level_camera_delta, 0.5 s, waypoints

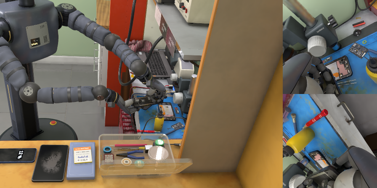R 93 851 1212, 93 -15 33, 19 98 -7, 1, tips 15 37 125, 21 53 126, 3 52 126, -12 50 120, -27 48 108. L 159 846 1221, 0 100 0, -95 0 -31, 0, tips 17 -35 106, 19 -58 108, 6 -43 74, -10 -40 66, -22 -39 59. Camera 1711, 6 55 83, 99 -10 0

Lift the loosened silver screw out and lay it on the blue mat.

R499499500500500500499t503530486i497475487m501493496r501496498l500499501 L500504500500500500499t500495500i500505500m500500500r500500499l501500500
